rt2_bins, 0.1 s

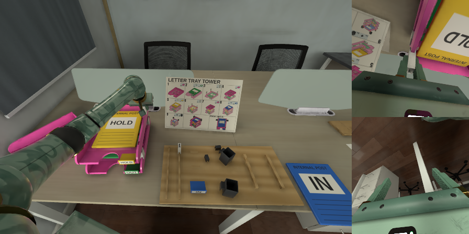R 169 -326 725, 41 0 -91, -2 100 -1, 110. L 619 380 916, 41 16 -90, -37 93 -1, 15. Base. Head 20 44. Camera 134 28 1405, 68 25 -69, 34 -94 0

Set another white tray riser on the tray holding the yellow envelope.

0 128 128 128 128 128 128 0 128 128 128 128 128 128 172 128 128 128 128 128
